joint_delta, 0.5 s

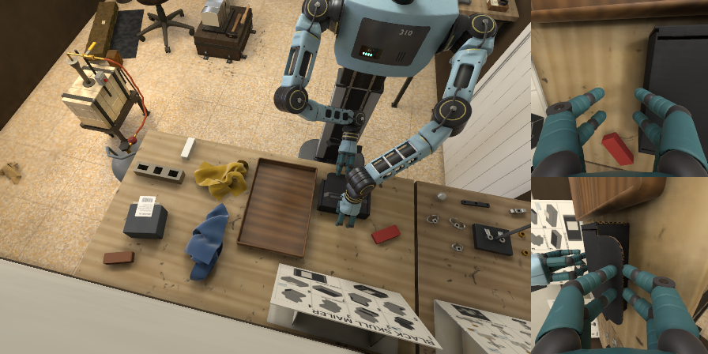R joints 58 11 -128 104 -8 -95 -54, 382 -17 46, 85 2 -53, -53 -1 -85, 5, tips 19 -11 129, 19 10 132, -19 10 131, -19 -11 130. L joints 75 -2 -109 48 -99 61 -123, 571 2 65, 18 1 -98, -98 -2 -18, 38, tips 18 27 131, 19 -28 131, -19 -27 131, -19 27 131. Torso joints 812. Base. Camera 969 -184 1054, -44 -12 -89, -24 97 -1

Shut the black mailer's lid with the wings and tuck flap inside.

R525534548578590512455495t500511496i500478489m500477489r500522489 L497503495512496497509481t500490497i500518494m500518494r500484495 B500500500
